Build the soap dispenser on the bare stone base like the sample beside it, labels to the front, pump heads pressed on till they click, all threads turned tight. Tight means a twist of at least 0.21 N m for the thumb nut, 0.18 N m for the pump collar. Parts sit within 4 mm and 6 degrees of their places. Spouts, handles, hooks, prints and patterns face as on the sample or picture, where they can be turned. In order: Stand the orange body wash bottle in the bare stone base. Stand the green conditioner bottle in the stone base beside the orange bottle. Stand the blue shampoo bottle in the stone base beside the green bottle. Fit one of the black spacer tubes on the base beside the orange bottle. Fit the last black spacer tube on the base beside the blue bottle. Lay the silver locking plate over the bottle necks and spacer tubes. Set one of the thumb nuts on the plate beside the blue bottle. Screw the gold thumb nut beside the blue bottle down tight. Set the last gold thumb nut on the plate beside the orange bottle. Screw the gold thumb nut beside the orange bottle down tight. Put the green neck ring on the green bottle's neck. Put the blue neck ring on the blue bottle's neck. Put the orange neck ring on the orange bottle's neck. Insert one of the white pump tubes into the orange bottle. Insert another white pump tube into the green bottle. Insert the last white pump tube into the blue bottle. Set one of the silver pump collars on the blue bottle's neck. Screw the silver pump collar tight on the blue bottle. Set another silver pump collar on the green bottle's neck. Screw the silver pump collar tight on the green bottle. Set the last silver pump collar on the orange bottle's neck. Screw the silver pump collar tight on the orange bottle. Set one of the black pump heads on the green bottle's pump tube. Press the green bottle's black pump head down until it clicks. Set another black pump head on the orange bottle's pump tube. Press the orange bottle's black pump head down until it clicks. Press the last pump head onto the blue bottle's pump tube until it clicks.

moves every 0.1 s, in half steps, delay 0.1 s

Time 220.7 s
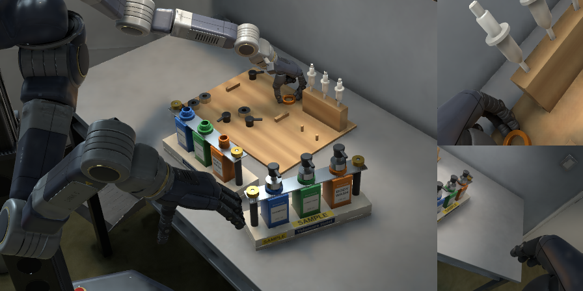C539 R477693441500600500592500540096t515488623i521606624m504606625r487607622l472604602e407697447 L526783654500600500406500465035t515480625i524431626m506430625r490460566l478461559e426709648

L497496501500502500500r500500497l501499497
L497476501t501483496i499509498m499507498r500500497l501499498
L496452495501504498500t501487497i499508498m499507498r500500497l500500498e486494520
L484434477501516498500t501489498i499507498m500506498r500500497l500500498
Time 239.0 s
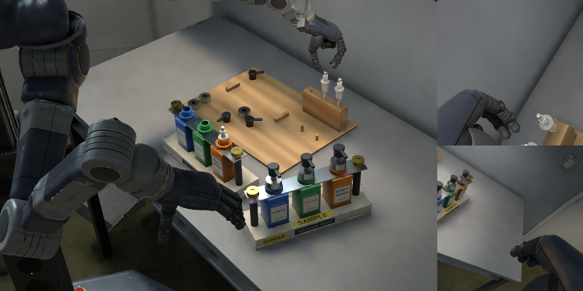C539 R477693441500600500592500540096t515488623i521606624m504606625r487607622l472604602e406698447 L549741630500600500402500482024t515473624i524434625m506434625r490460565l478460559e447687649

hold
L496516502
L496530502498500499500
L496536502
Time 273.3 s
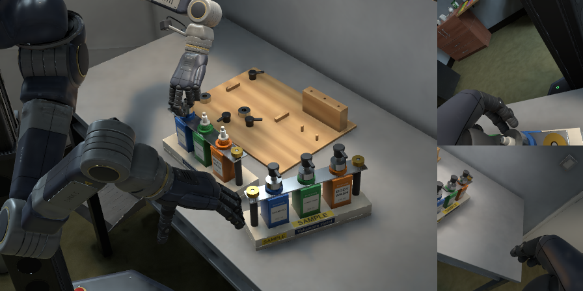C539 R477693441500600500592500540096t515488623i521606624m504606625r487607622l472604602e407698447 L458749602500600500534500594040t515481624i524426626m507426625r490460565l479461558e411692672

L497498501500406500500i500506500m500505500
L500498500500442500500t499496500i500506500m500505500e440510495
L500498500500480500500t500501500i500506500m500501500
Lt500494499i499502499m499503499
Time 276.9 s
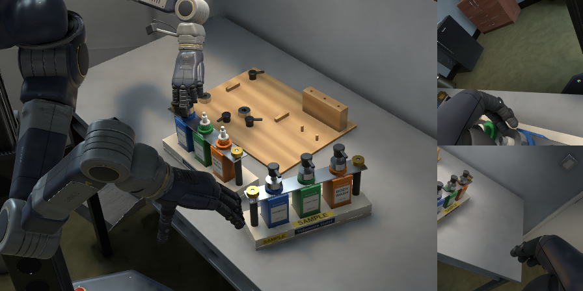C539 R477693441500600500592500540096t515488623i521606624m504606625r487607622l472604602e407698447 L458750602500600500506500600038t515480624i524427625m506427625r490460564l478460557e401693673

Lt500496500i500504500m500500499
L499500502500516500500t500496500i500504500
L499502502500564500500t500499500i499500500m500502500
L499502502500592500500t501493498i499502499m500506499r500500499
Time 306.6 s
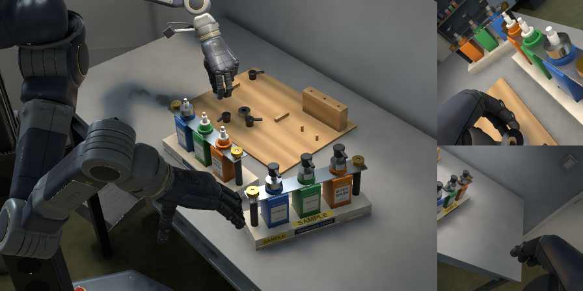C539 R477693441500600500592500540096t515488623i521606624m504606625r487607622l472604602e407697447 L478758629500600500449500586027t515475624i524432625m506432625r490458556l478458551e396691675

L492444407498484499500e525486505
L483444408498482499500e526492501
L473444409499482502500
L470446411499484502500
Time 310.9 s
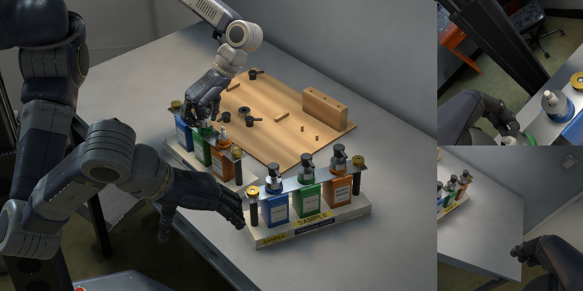C539 R477693441500600500592500540096t515488623i521606624m504606625r487607622l472604602e407698447 L470749586500600500595500531028t516475624i524433625m506432625r490457556l478458551e450679651

L497500501500566500500t500502500i500498500m500498500
L496500502500518500500t500502500i500497500m500496500e510492485
L498500503500464500500t500503500i500496500m500496500
L498498503500420500500t500503500i500495500m500496500r500500503l500501501e465516554
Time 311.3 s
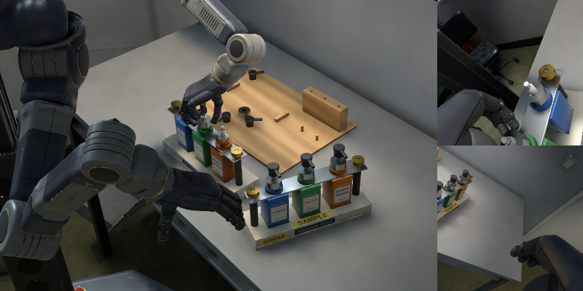C539 R477693441500600500592500540096t515488623i521606624m504606625r487607622l472604602e406698447 L470749586500600500600500497034t516478624i524430625m506429625r490457556l478458551e457676641

L498498503500400500500r500502506l501502505
L496498502500396500500r500501503l500501504e436524575
L497498501500396500500t499500500r500502505l500501503
L497498501500396500500r500501504l501502503e420520569
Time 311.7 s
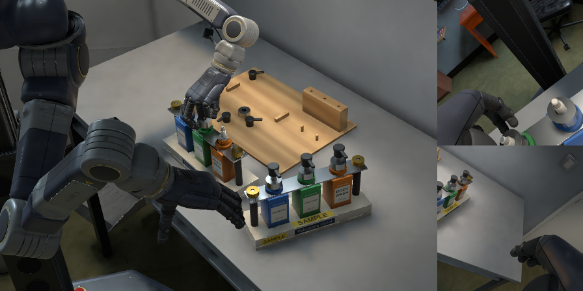C539 R477693442500600500592500540096t515488623i521606624m504606625r487607622l472604602e407698447 L470749587500600500575500566040t516481624i524425625m506426625r490458561l478460555e446680655

L497498501500396500500r500501504
L497500501500398500500l501501502e415510556
L499500502500402500500r500500502l500500501
L496500502500406500500t500499500i499501500l500499502e431512530
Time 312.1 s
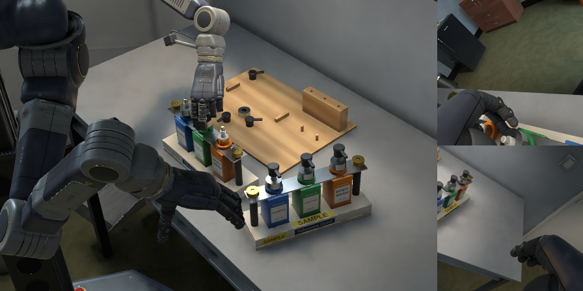C539 R477693441500600500592500540096t515488623i521606624m504606625r487607622l472604602e407697447 L470749587500600501506499600040t515480624i524425625m506426625r490460565l479462558e429684669

L496500499500410500500t500495500i499505500m500504500e429534514
L498498499500414500500t500495500e432554497
L500498500499424497500t500495500i500505500m500504500
L502498501499456497500t500496500i500505500m500505500
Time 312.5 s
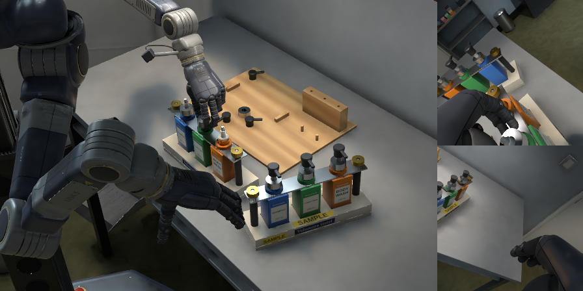C539 R477693441500600500592500540096t515488623i521606624m504606625r487607622l472604602e407697447 L470749586499600500443500582032t515476624i523430625m506429625r490460566l479461559e413691672

L501498503500496500500t500499500i500501500m500501500
L498500503502540501500t501492498i500502499m500503499r500500498l500500499
L498502503503570499500t501485496i499505498m500506497r500500497l501500497
L501500503500582500500t501482495i499508498m500508497r500500497e568446503
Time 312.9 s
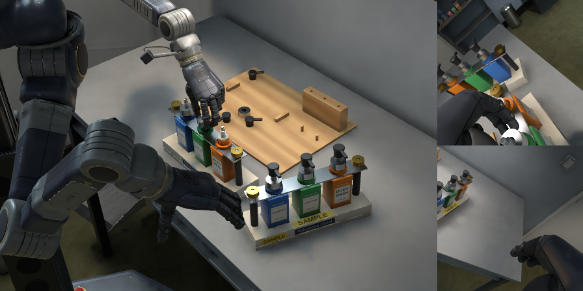C539 R477693441500600500592500540096t515488623i521606624m504606625r487607622l472604602e407697447 L470749586500600501451499587029t516475624i524431625m506430625r490460565l479461559e412691672

L501498503498586499500r500500497l501499497
L499498502498592499500i499509498m500509497r500500497
L498498499500598500500r500500497l500500498
L498498499499602502500r500500497l500500498e585488447
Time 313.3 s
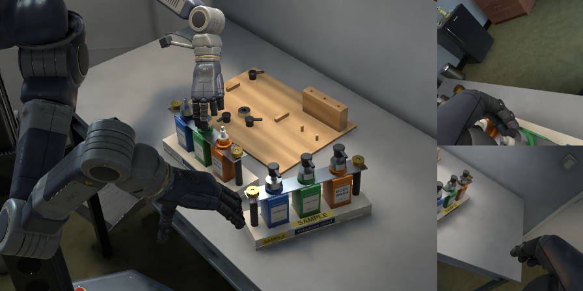C539 R477693441500600500592500540096t515488623i521606624m504606625r487607622l472604602e407698447 L470749587500600501515499599027t516473624i524432625m507430625r490460561l479460555e426684670

L497498501499604502500
L499498502500606500500t499484495r500499497l500499498e585478430
L497500501498606499500
L497498501498604499500t500490498i499505499m500505499r500500499e568476423
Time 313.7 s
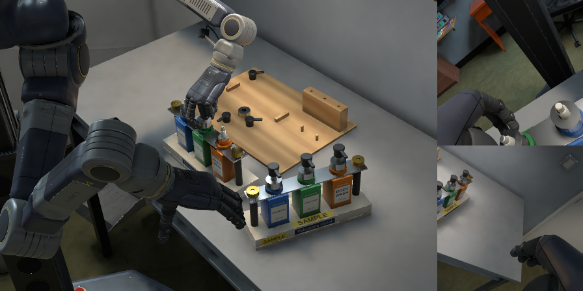C539 R478693441500600500592500540096t515488623i521606624m504606625r487607622l472604602e407698447 L470749587500600500581500558027t516474624i524432625m507430625r490459558l479460553e444681657

L497498501500604500500t500498500i500501500m500501500r500501501l500501501
L497498501501588498500t501501500i500499500m500499500e546476434
L496498502501546498500t500502500i500497500m500497500r500500501
L496500502500514500500t499503500i500496500m500496500
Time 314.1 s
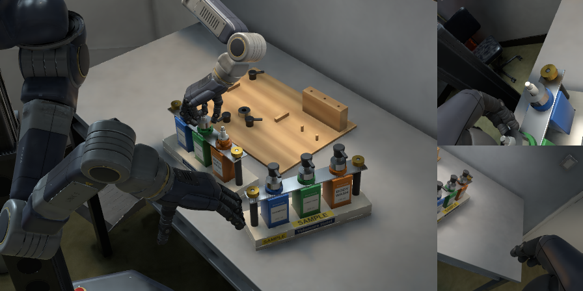C539 R477694441500600500592500540096t515488623i521606624m504606625r487607622l472604602e406698447 L470749586500600500600500493031t517476624i524431625m507429625r490460559l478461553e457676641

hold
Lm500499500
hold
L499500502500496500500
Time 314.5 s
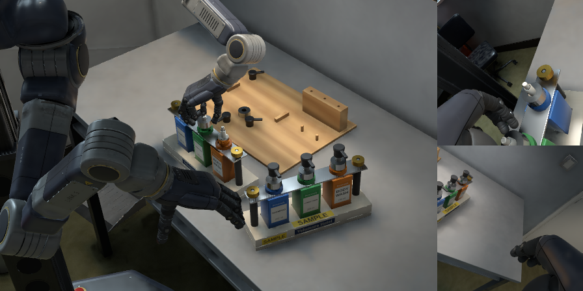C539 R477693441500600500592500540096t515488623i521606624m504606625r487607622l472604602e406698447 L470749586500600500600500491037t516479625i524427625m507426625r490460559l478461553e458675640

L499498502500464500500
L499498502501422498500t500501500r500500502l501500502e465516554
L498500503501400498500t500502500i500499500r500501503l501501502
L498500503500396500500t499502500l501501503e436522578
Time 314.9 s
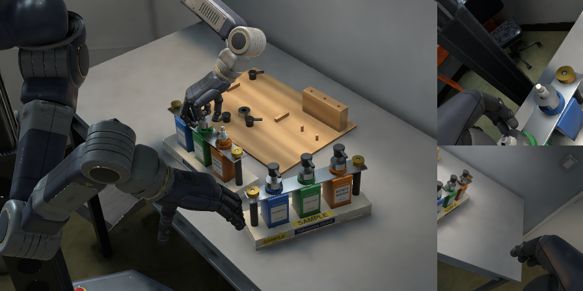C539 R477693441500600500592500540096t515488623i521606624m504606625r487607622l472604602e407697447 L471749586500600501595500530037t516479625i524427625m507426625r490460560l479461555e454677646

L498498503498396499500i500499500r500500502l500500502
L499498502498396499500m500499500r500500502l500500502e419520571
L497498501500396500500r500500502l500500502
L497500501500396500500r500500502e418510555
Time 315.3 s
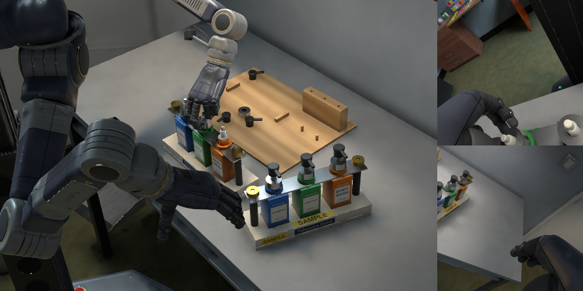C539 R477693441500600500592500540096t515488623i521606624m504606625r487607622l472604602e407697447 L471749587500600500545500589040t515481625i524426625m507426625r490460563l479461557e438682662

L497500501500400500500l500500501
L496500502500408500500r500500502l500499501e430512531
L497498501500412500500t500494500i500505500m500505500r500499501e429534514
L498498499498414499500
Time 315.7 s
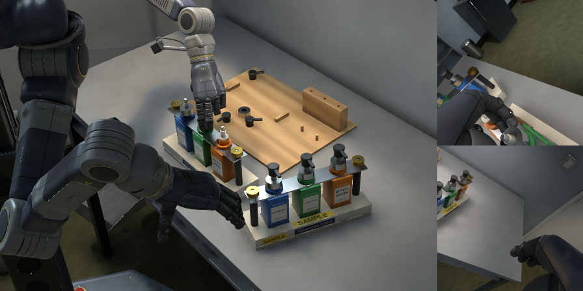C539 R477693441500600500592500540096t515488623i521606624m504606625r487607622l472604602e407697447 L470749587499600501466499594038t515479625i524427625m507426625r490460566l479461559e417687672

L498498499498422499500t500495500i500505500m500505500
L499498502500452500500t500495500i499500500m500505500
L501500503501490498500t500496499i500502500m500502499
L501502503501536498500t501489497i499505499m499504498r500500498l500500498e534462514
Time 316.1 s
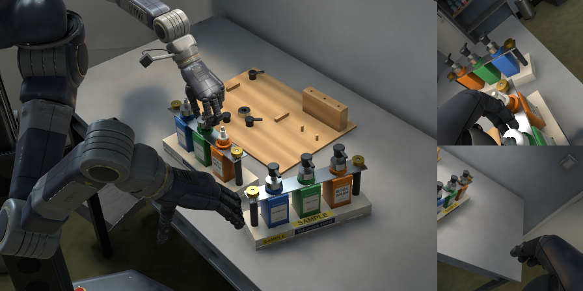C539 R477693441500600500592500540096t515488623i521606624m504606625r487607622l472604602e407697447 L470749586500600500435500576030t515475625i524430625m507430626r490459566l479461559e409695671

L498502503502568501500t502483495i499509498m499508497r500500497
L501500503502582501500l501500497e570444505
L502500501500586500500t501484495i499510497m500509497r500500497
L499498502498590499500t500484496r499500497l501499498
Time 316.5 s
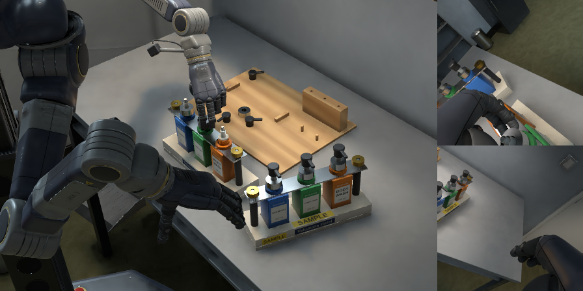C539 R478693441500600500592500540096t515488623i521606624m504606625r487607622l472604602e407697447 L471749587500600501487499599027t516473624i524431625m506431625r491460562l479461556e423684672

L499498502498598499500t499484496l500499498
L497498501499602502500i499509498r500500497l500500498e584488449
L497498501499604502500l500500498
L499498502500606500500t500483495r500499497l500499498e585478430
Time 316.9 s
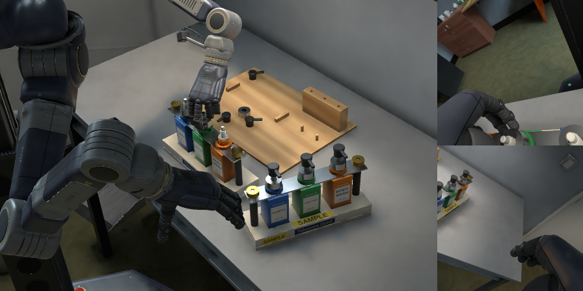C539 R477693441500600500592500540096t515488623i521606624m504606625r487607622l472604602e407698447 L470749587500600500559500581027t515474624i524431625m506431625r490460559l479460554e439682661

L497498501500604500500
L497498501500604500500t500489498i499506499m500505499r500500499l500500499e571474423
L497498501498604499500t500497500i500501500m500501500r500501501l500501501
L496498502500590500500t500501500i500499500m500499500e546476434
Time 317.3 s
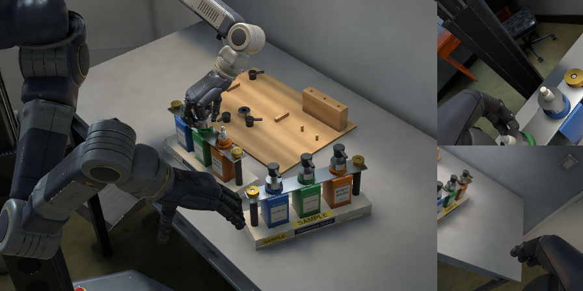C539 R477693441500600500592500540096t515488623i521606624m504606625r487607622l472604602e406698447 L471749586500600500597500524028t515474624i524431625m506431625r490459557l478459552e452679649

L496500502500550500500t500502500i500498500m500498500
L498500503500500500500t500503500i500496500m500497500
L498500503500448500500t500503500i500496500m500496500
L498500503501414498500i500498500m500498500e458520561
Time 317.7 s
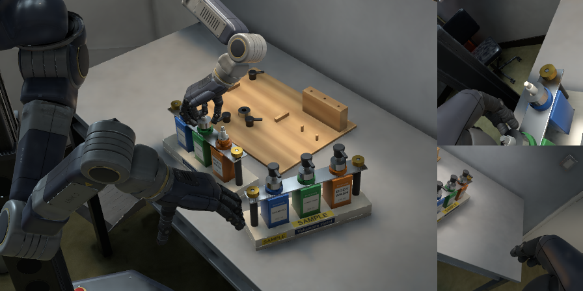C539 R477693441500600500592500540096t515488623i521606624m504606625r487607622l472604602e407698447 L471749586500600500600500502034t515477625i524428625m506428625r490460559l478460553e457676641

L498500503501400498500t500502500r500500502l501500501
L497500501498396499500t500502500l501501502e432522577
L497498501498396499500l501502503
L497498501500396500500i500499500r500500502e418518569
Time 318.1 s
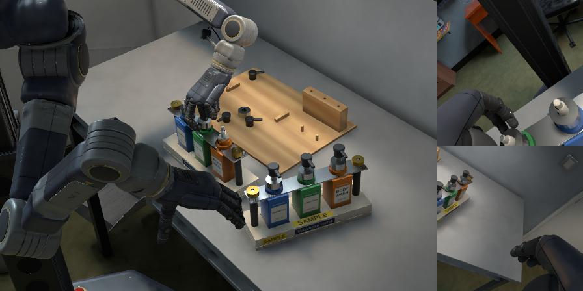C539 R477693441500600500592500540096t515488623i521606624m504606625r487607622l472604602e406698447 L471750587500600500564499577038t515480625i524426625m506426625r490460561l479461555e441682660

L497498501500396500500m500499500r500500502l500500502
L496498502500398500500r500500502l500500502e417508552
L498500503500402500500r500500502
L497500501498408499500t500496500i500504500m500504500r500500504l500499502e430522524
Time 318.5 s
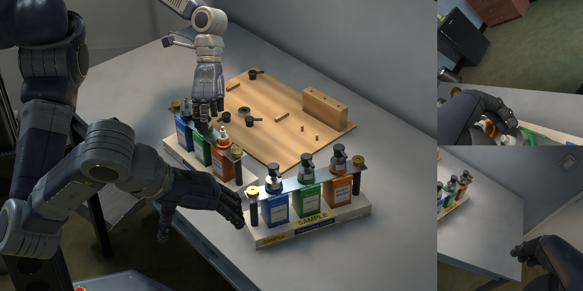C539 R477693441500600500592500540096t515488623i521606624m504606625r487607622l472604602e407697447 L470750587500600501501499600040t515480625i524426625m506425625r490460563l479462558e427684669

L498500499498412499500t500494500i500505500m500505500l500499502e428542509
L498498499500414500500i500505500m500505500
L500498500500432500500t500495500i500505500m500505500
L501498503498466499500t500500499i500505500m500501500
